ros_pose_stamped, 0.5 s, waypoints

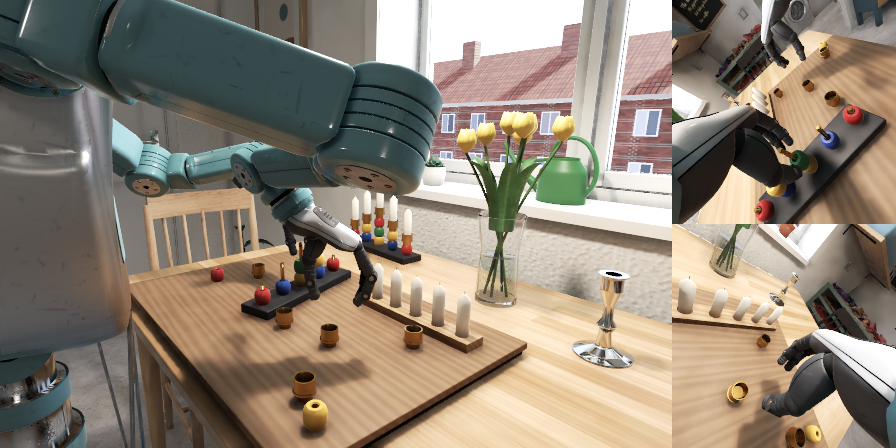R 400 -220 124, 0 0 -100, 65 -76 0, 52, tips 15 13 124, 24 81 126, 7 80 126. L 494 21 116, 0 0 -100, -16 99 0, 30, tips 15 -23 125, 24 -69 126, 7 -68 125. Base. Camera 19 -706 374, 60 77 -23, 79 -62 0
right_pose: {position: {x: 0.3997, y: -0.2195, z: 0.1238}, orientation: {x: 0.939, y: 0.343, z: 0.001, w: 0.002}}
right_gripper: {position: 0.0521}
right_thumb: {thumb_x: 0.0151, thumb_y: 0.0134, thumb_z: 0.1244}
right_index: {index_x: 0.0237, index_y: 0.0805, index_z: 0.1258}
right_middle: {middle_x: 0.0068, middle_y: 0.0804, middle_z: 0.1256}
left_pose: {position: {x: 0.4944, y: 0.0207, z: 0.1158}, orientation: {x: -0.081, y: 0.997, z: -0.001, w: 0.001}}
left_gripper: {position: 0.0304}
left_thumb: {thumb_x: 0.0147, thumb_y: -0.0234, thumb_z: 0.1247}
left_index: {index_x: 0.0244, index_y: -0.0691, index_z: 0.1257}
left_middle: {middle_x: 0.0067, middle_y: -0.0685, middle_z: 0.1249}
base: {forward: 0.0000, left: 0.0000, turn_left: 0.000}

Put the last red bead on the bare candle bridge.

right_pose: {position: {x: 0.3997, y: -0.2192, z: 0.1247}, orientation: {x: 0.939, y: 0.344, z: 0.000, w: -0.002}}
right_gripper: {position: 0.0526}
right_thumb: {thumb_x: 0.0152, thumb_y: 0.0124, thumb_z: 0.1244}
right_index: {index_x: 0.0236, index_y: 0.0807, index_z: 0.1258}
right_middle: {middle_x: 0.0068, middle_y: 0.0805, middle_z: 0.1256}
left_pose: {position: {x: 0.4644, y: 0.0730, z: 0.1615}, orientation: {x: -0.216, y: 0.976, z: -0.002, w: 0.000}}
left_gripper: {position: 0.0523}
left_thumb: {thumb_x: 0.0147, thumb_y: -0.0126, thumb_z: 0.1247}
left_index: {index_x: 0.0244, index_y: -0.0803, index_z: 0.1258}
left_middle: {middle_x: 0.0067, middle_y: -0.0806, middle_z: 0.1255}
base: {forward: -0.0004, left: 0.0002, turn_left: 0.000}
